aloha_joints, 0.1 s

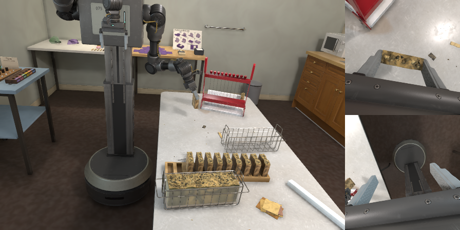R joints 129 -8 -98 121 -57 26 -137, 310 45 494, 0 0 -100, 0 -100 0, 110. L joints -28 -5 57 130 -36 -90 82, 119 544 165, -6 47 -88, 99 12 0, 78. Torso joints 896. Base. Camera 1605 269 750, -89 8 -44, 5 100 7
[-0.482, -0.093, 0.987, 2.274, -0.625, -1.568, 1.432, 0.71, 2.253, -0.135, -1.714, 2.106, -1.001, 0.453, -2.388, 1.00, 0.896, 0.000, 0.000, 0.000]

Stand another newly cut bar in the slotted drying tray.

[-0.482, -0.092, 0.983, 2.277, -0.628, -1.572, 1.436, 0.60, 2.250, -0.129, -1.717, 2.109, -1.000, 0.450, -2.392, 1.00, 0.896, 0.047, -0.003, -0.117]
